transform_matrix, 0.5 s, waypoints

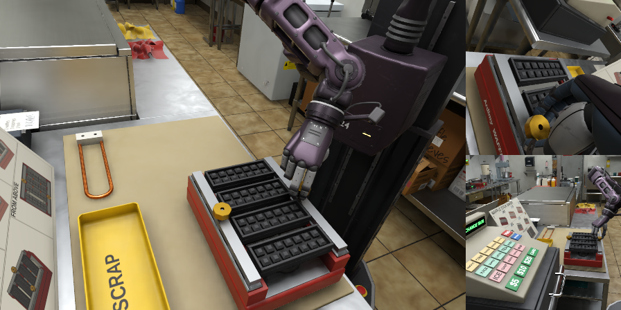R 384 35 118, 0 0 -100, 97 25 0, 26, tips 12 19 105, 20 57 105, 5 58 105, -8 34 55, -18 33 50. Base. Camera 797 207 484, -62 -51 -60, -70 71 11
matrix: -0.245 0.969 0.000 0.384 0.969 0.245 -0.001 0.035 -0.001 0.000 -1.000 0.118; gripper: 0.026; thumb: 0.012 0.019 0.105; index: 0.020 0.057 0.105; middle: 0.005 0.058 0.105; ring: -0.008 0.034 0.055; little: -0.018 0.033 0.050
base: 0.000 0.000 0.000

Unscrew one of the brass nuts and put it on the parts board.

matrix: -0.871 0.491 -0.006 0.383 0.491 0.871 -0.001 0.034 0.004 -0.004 -1.000 0.117; gripper: 0.008; thumb: 0.013 0.032 0.102; index: 0.019 0.051 0.103; middle: 0.005 0.052 0.103; ring: -0.008 0.034 0.052; little: -0.017 0.033 0.048
